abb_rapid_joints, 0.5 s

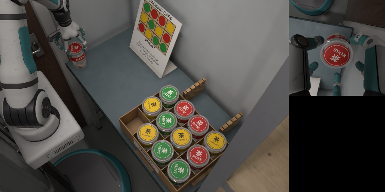R joints -52 31 111 0 38 6, 369 392 162, 0 0 -100, 70 72 0, 99, tips 0 -57 147, 55 -18 147, 34 46 147, -34 47 147, -55 -17 146. Torso joints 799. Base. Camera 121 -552 1155, 30 43 -85, 80 -60 -2
MoveAbsJ [-51.6,31.1,110.7,0.1,37.9,5.8], vmax, fine, tool0;
g_MoveTo 98.9;
Set_thumb [0.0,-57.5,146.7];
Set_index [54.8,-17.7,146.6];
Set_middle [34.0,46.4,146.6];
Set_ring [-33.5,46.6,146.7];
Set_little [-54.6,-17.4,146.4];
Set_torso [799.0];
Set_base [0.0,0.0,0.0];

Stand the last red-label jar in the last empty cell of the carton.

MoveAbsJ [-51.5,33.4,110.4,0.1,36.0,6.2], vmax, fine, tool0;
g_MoveTo 84.4;
Set_thumb [0.0,-49.0,146.8];
Set_index [47.0,-15.5,146.6];
Set_middle [29.3,40.1,146.6];
Set_ring [-28.8,40.3,146.8];
Set_little [-46.9,-15.3,146.4];
Set_base [-0.1,0.1,0.0];
